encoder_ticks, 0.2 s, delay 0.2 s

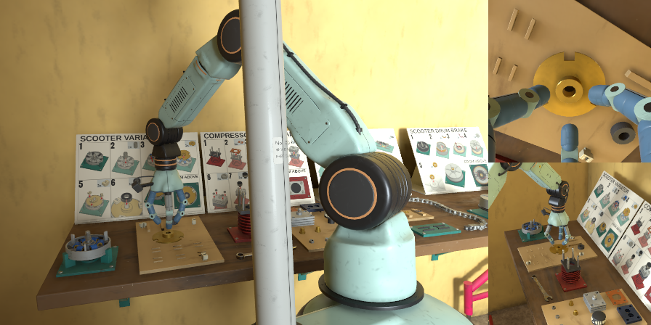R joints -24 32 93 -5 47 36, 473 218 58, 0 0 -100, 99 -14 0, 42, tips 0 -29 146, 25 14 147, -24 14 146. Torso joints 254. Base. Camera -444 421 411, 88 -42 -20, -43 -90 1
1774,2415,3104,1988,2584,2453,42,0,-29,146,25,14,147,-24,14,146,254,0,0,2048

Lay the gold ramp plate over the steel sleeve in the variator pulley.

1773,2436,3113,1982,2549,2459,42,0,-30,146,25,14,147,-25,14,146,254,0,0,2048
